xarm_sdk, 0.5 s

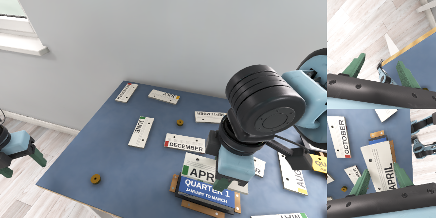R 376 -124 897, 0 0 -100, -96 29 0, 56. L 433 397 800, -1 0 -100, 38 -93 0, 75. Base. Head 0 44. Camera 219 0 1240, 72 0 -69, 0 -100 0
right.set_servo_cartesian([376.4, -124.4, 896.5, -179.8, 0.3, -106.9])
right.set_gripper_position(433)
left.set_servo_cartesian([432.7, 396.9, 800.1, -179.7, 0.3, 22.2])
left.set_gripper_position(580)
base.move(0.0, 0.0, 0.0)
head.move(-0.1, 44.0)

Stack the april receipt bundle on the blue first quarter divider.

right.set_servo_cartesian([376.2, -125.2, 831.0, -179.9, 0.3, -107.4])
right.set_gripper_position(380)
left.set_servo_cartesian([432.8, 396.8, 800.1, -179.7, 0.3, 22.2])
base.move(-0.2, 0.3, 0.0)
